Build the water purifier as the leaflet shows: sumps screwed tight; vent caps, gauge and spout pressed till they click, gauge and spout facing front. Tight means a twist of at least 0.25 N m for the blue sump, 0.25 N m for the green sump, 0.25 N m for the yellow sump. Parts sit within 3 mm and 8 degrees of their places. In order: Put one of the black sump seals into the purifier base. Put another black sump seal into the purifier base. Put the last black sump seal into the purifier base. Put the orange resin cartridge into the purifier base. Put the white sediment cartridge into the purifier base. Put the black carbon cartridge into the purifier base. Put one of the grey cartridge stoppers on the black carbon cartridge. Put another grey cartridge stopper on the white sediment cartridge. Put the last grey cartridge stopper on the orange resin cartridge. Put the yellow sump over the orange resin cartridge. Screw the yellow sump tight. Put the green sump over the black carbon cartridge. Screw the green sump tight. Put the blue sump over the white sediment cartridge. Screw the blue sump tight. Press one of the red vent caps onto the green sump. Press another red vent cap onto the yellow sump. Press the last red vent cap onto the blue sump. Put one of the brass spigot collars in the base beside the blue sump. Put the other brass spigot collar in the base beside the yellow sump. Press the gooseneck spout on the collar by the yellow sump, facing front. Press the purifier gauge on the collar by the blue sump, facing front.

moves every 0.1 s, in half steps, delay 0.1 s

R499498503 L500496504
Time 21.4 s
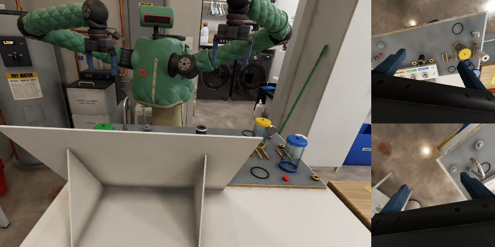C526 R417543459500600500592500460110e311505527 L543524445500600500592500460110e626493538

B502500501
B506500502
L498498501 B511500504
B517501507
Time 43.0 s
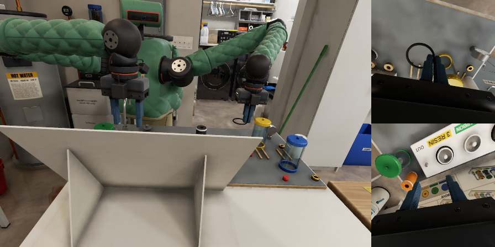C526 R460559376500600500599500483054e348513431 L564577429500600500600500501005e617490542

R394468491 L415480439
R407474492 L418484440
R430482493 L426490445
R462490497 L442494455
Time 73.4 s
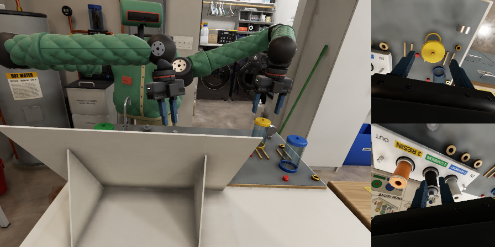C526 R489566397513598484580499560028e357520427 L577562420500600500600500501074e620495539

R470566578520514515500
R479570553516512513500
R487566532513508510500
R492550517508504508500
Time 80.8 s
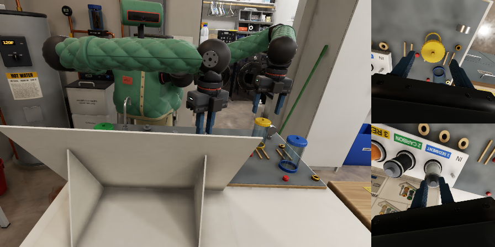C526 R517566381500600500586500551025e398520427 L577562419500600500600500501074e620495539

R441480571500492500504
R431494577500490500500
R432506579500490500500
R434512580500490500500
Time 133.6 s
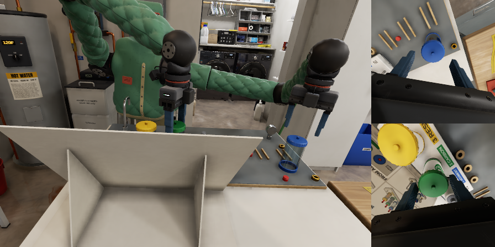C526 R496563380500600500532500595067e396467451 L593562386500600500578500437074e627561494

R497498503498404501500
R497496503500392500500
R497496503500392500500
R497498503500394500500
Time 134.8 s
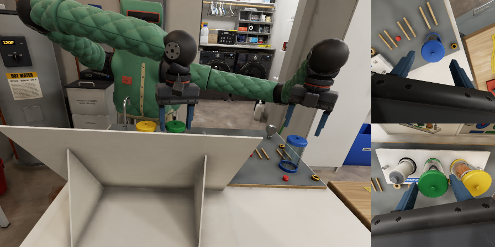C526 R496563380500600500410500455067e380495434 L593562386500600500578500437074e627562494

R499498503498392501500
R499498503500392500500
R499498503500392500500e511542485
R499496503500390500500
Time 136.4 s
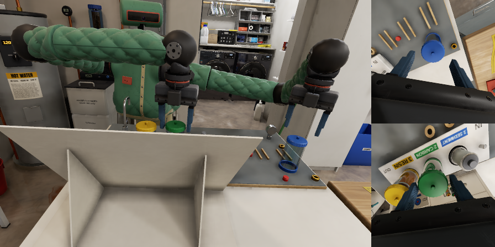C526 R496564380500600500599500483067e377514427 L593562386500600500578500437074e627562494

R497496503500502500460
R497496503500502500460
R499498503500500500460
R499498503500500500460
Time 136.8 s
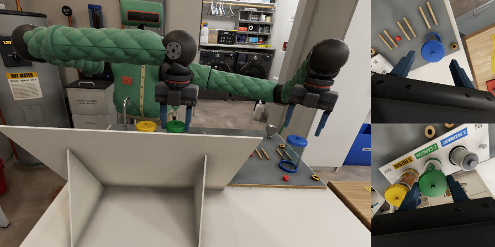C526 R496563380500600500598500483057e377514427 L593562386500600500578500437074e627562494

R499498503500500500490
R499498503500500500490
R499498503500500500490
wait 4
R497498503500530500500
R497498503500564500500
R497498503500588500500
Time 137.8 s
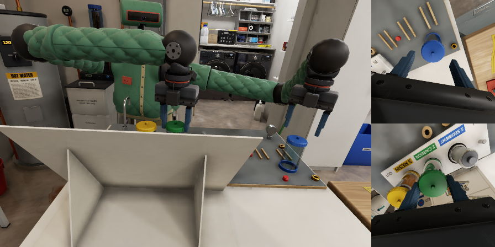C526 R496564380500600500592500460057e377513427 L593562386500600500578500437074e627562494

R499498503500602500500
R499498503500610500500
R499498503500610500500
R499498503500612500500e521474508
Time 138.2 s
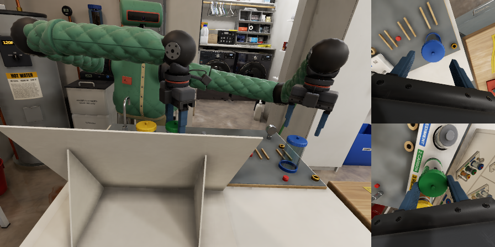C526 R495564380500600500546500411057e377510428 L592562386500600500577500437074e627562494

R499498503498612501500
R499498503498610501500
R499498503500612500500
R499498503500610500500
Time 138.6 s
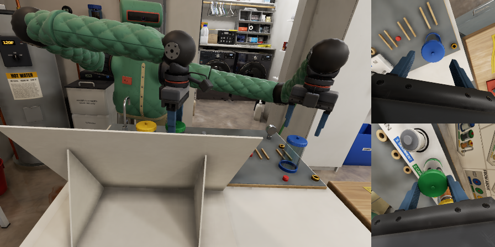C526 R495564380501600500465500406057e378502431 L593562386500600500577500437074e627562494

R499498503500612500500
R499498503500610500500e532468513
R498498501500610500500
R498498501500610500500
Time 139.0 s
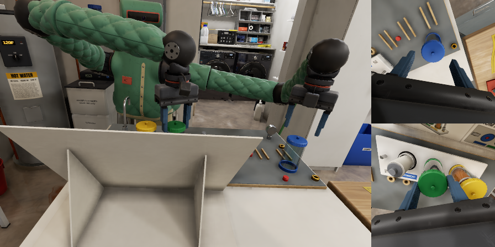C526 R496564381500600500407500463057e380494434 L593562386500600500578500437074e627562494

R498498501500612500500
R498498501500614500500
R498498501500612500500
R498498501500610500500
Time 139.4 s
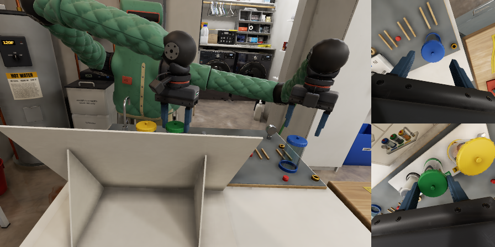C526 R496564381501600500415500553057e385483439 L593562386500600500578500437074e627561494

R498498501500610500500e546468522
R498498501501596502500
R496498502499576503500
R496498502499544503500
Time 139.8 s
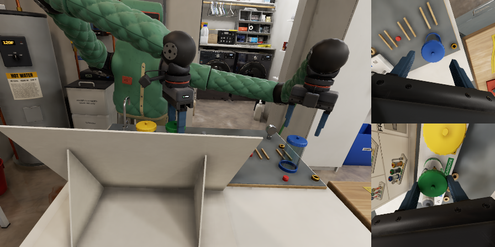C526 R496564380501600500465500594057e389476444 L593562386500600500578500437074e627561494

hold
R496498502500502500500
hold
R496498502500500500510
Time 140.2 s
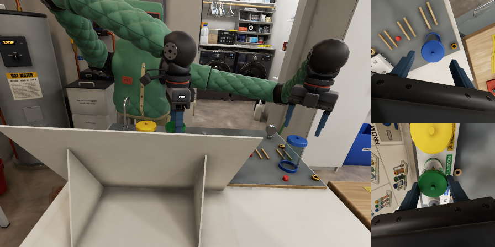C526 R496564380501600500478500597057e391474446 L593562386500600500578500437074e627561494

hold
hold
hold
R500494504500494500500
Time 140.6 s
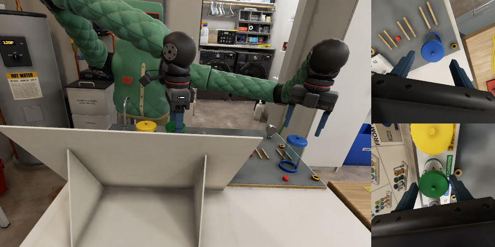C526 R496564380500600500478500598067e391474446 L593562386500600500577500437074e627561494

R500494504500472500500
R497496503500444500500
R497498503500418500500
R497500503498400501500
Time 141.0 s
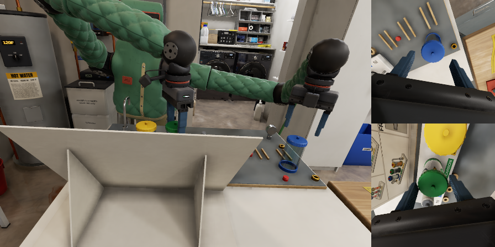C526 R496564380500600500450500587067e389476444 L593562386500600500578500437074e627562494

R497498503498392501500
R499496503500388500500
R499496503500390500500
R499498503500390500500e500552474
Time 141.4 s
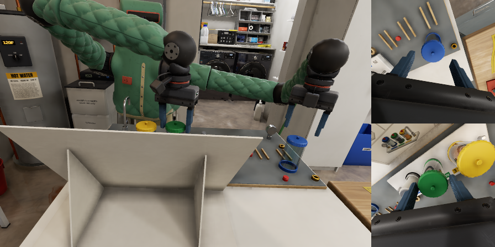C526 R496564380500600500403500523067e383486438 L593562386500600500578500437074e627562494

R497498503500388500500
R497496503500390500500
R497498503500390500500
R499498503500388500500
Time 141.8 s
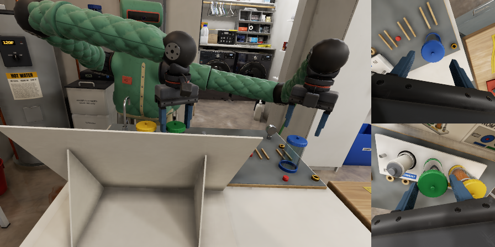C526 R495564380500600500424500434067e379497432 L593562386500600500578500437074e627561494

R499496503500390500500
R499498503500388500500e511544485
R499498503499390498500
R499496503500390500500
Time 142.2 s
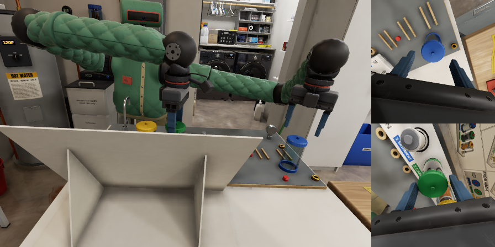C526 R496564380500600500487500401067e378503430 L593562386500600500577500437074e627562494

R496496502500390500500
R499498503500388500500
R499498503500390500500
R499496503500394500500e514532492
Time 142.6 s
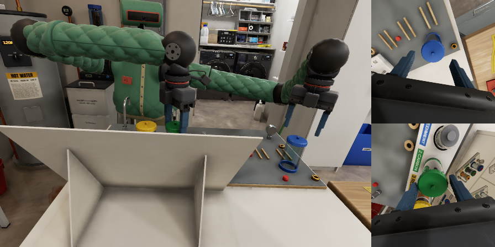C526 R495564380500600500572500431067e377512427 L593562386500600500578500437074e627562494

R500496504500406500500
R499498503498428501500
R499498503500454500500
R499496503500476500500
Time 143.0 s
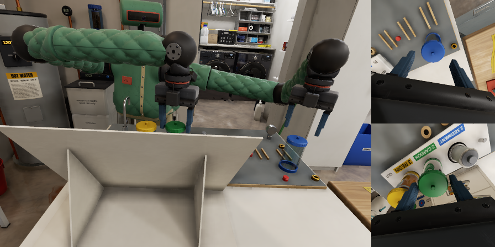C526 R496564380500600500598500479067e377515426 L593562386500600500578500437074e627562494

hold
hold
R497498503500500500460
R497498503500500500460
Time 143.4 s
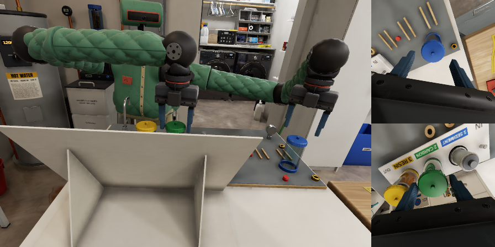C526 R496564380500600500599500483067e377515426 L593562386500600500578500437074e627562494

R499496503500500500460
R499496503499500498490
R499496503499500498490
R499496503500500500490
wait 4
R499496503499532498500
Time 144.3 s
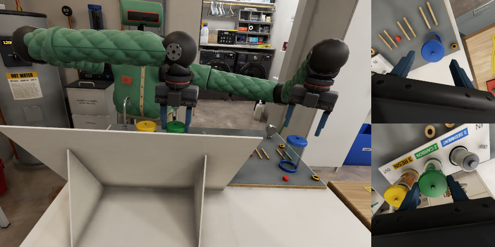C526 R496564380500600500599500483057e377515426 L593562386500600500577500437074e627562494

R497496503499564498500
R497496503499586498500
R499496503499604498500e518480506
R499496503500610500500
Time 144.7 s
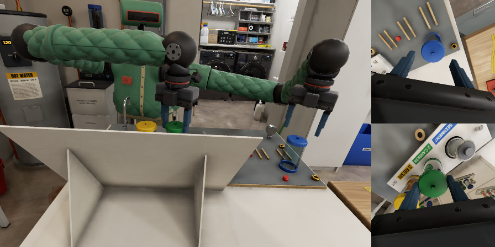C526 R495564380500600500578500437057e377511427 L593562386500600500578500437074e627562494

R499496503500612500500
R499496503498610501500
R499496503498610501500
R499496503500612500500
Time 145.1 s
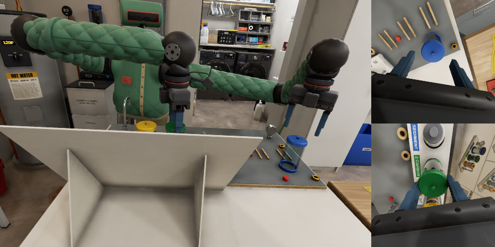C526 R495564380500600500516500401057e377507429 L593562386500600500577500437074e627562494

R499496503500612500500e524472509
R499496503500610500500
R499496503500612500500
R499496503500612500500
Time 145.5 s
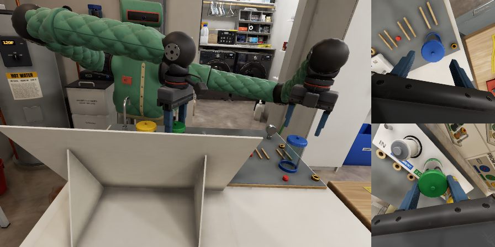C526 R495564380501600500429500429057e379497432 L593562386500600500578500437074e627562494

R499496503500610500500
R498496501500610500500e534470514
R498496501500612500500
R498496501500612500500
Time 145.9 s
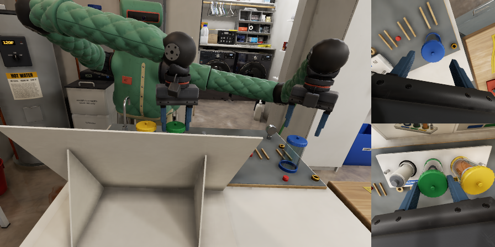C526 R496564381500600500400500494057e381491435 L593562386500600500578500437074e627562494

R498496501500610500500
R498496501500612500500
R498496501500608500500
R498496501501596502500e545474520
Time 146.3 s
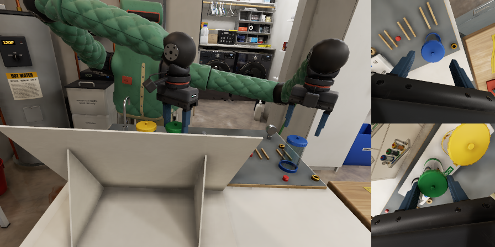C526 R496564381501600500429501570057e385482440 L593562386500600500578500437074e627561494

R496496502501574502500
R496496502501542502500
R496496502501514502500
hold
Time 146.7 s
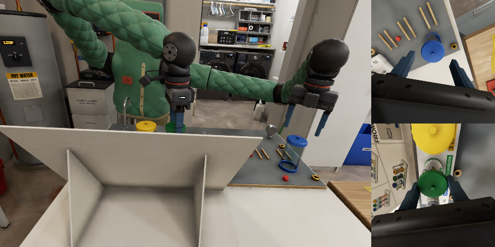C526 R496565380501600500476500597057e390475445 L593562386500600500578500437074e627561494

hold
R496496502501500502510
hold
hold
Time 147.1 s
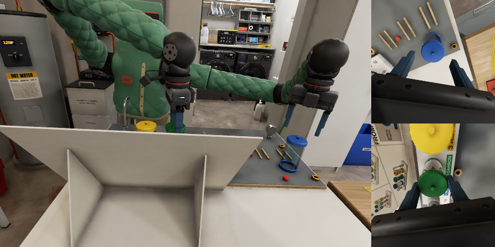C526 R496564380501600500478500598067e390475445 L593562386500600500578500437074e627561494

hold
R500496504500494500500
R500496504500472500500
R497496503500444500500
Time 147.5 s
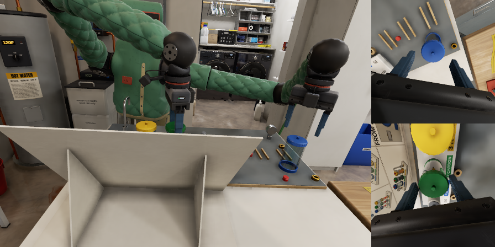C526 R496564380500600500474500596067e389476444 L593562386500600500577500437074e627562494

R496498502500416500500
R499498503500398500500
R497498503498392501500
R497498503497390499500
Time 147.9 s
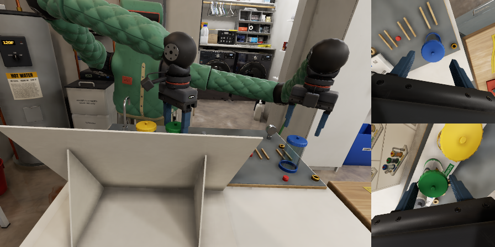C526 R496564380500600500427500568067e386482440 L592562386500600500578500437074e627561494

R497496503500388500500
R497498503500390500500
R499498503500390500500e503550477
R499498503500390500500
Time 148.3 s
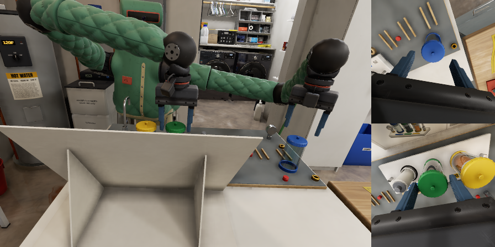C526 R496564380500600500400500492067e381492435 L593562386500600500578500437074e627562494

R499496503500390500500
R497498503500390500500
R497496503500392500500
R499496503500388500500
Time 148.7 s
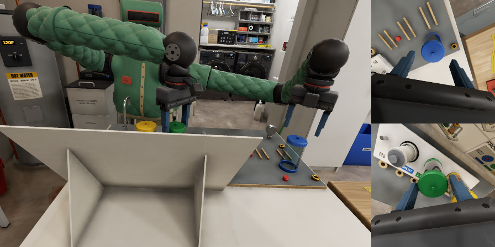C526 R495564380500600500447500415067e378502430 L593562386500600500578500437074e627562494

R499498503500388500500e512542486
R499498503500388500500
R499496503500390500500
R499496503499390498500
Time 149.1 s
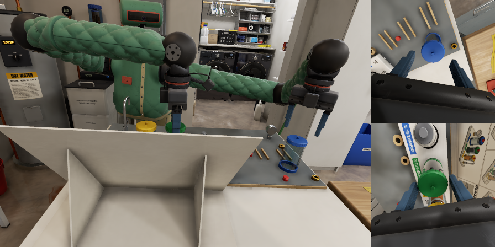C526 R495564380500600500519500402067e377507429 L593562386500600500578500437074e627562494

R499498503500390500500
R497498503500392500500e516530491
R500498504500408500500
R499496503500428500500
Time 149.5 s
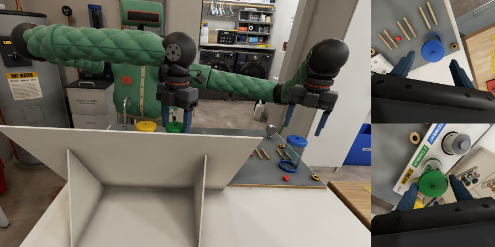C526 R496565380500600500584500446067e377513427 L593562386500600500578500437074e627562494

R499496503500454500500
R499496503500476500500
hold
hold
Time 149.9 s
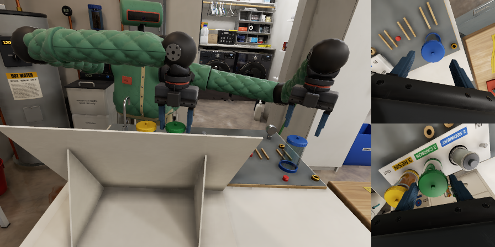C526 R496564380500600500598500482067e377516426 L593562386500600500578500437074e627562494

R499498503500500500460
R499498503500500500460
R497496503500500500460
R497496503497500499460
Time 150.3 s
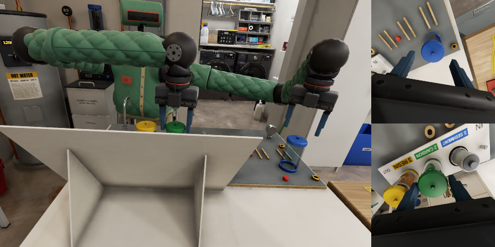C526 R496565380500600500599500483057e377516426 L593562386500600500578500437074e627562494

R499496503497500499490
R499496503499500498490
R499496503499500498490
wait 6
R499494503
hold
hold
R500494504499526498500 L497510503
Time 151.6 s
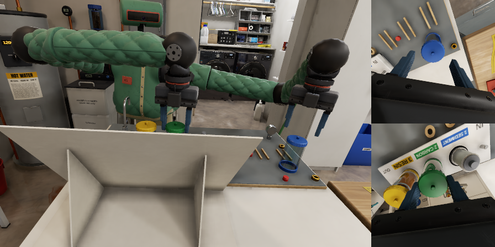C526 R496565380500600500599500483057e377516426 L593562386500600500578500437074e627562494

R500494504499556498500 L497526503
R500494504499582498500 L500538504e502504510
R499494503499598498500 L500542504
R500494504499608498500 L500534504
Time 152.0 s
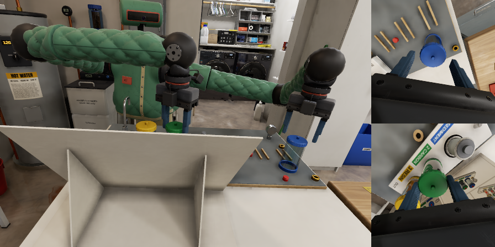C526 R495565380500600500574500433057e377512427 L593570386500600500577500437074e628564497

R499494503499612498500e518480506 L499520503
R499494503499612498500 L496508502
R499494503500612500500 L497500503499500498460
R499494503500610500500 L499498503499500498460
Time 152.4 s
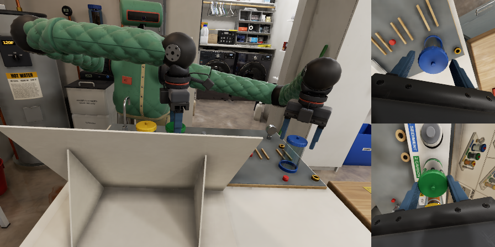C526 R495565380500600500501500400057e377506429 L592574386500600500577500437074e628566498

R499494503500612500500e524472509 L499496503500500500460
R499494503500610500500 L499496503500500500460
R499494503500612500500 L499496503500500500490
R499494503500608500500 L498496501500500500490
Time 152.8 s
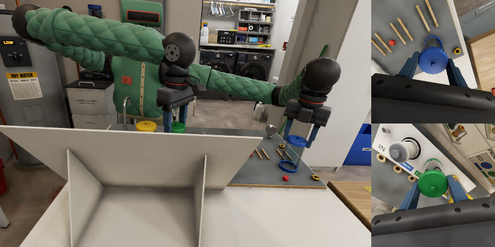C526 R495565380500600500433500425057e378500431 L593574386500600500577500437056e628566498

R499494503500610500500 L498496501500500500490
R499494503500612500500
R499494503500612500500e535468515
R499494503500610500500
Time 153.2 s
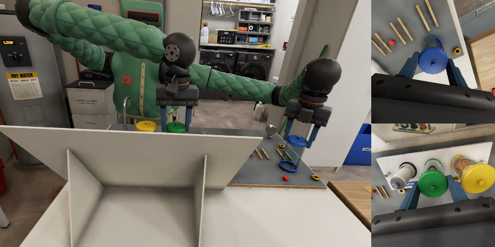C526 R496565381500600500400500498057e381493434 L593574386500600500578500437056e628565497

R499494503500612500500
R499494503500608500500
R499494503500606500500
R499494503501590502500
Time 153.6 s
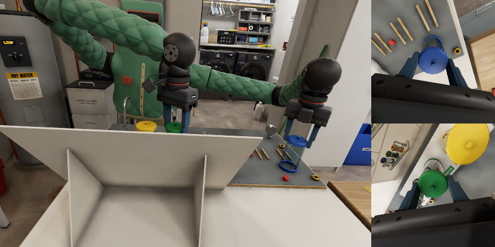C526 R496565380501600500432501573057e385483439 L593574386500600500578500437056e628565497

R499494503501568502500
R499494503501550502500
R499494503501536502500
R496494502500522500500
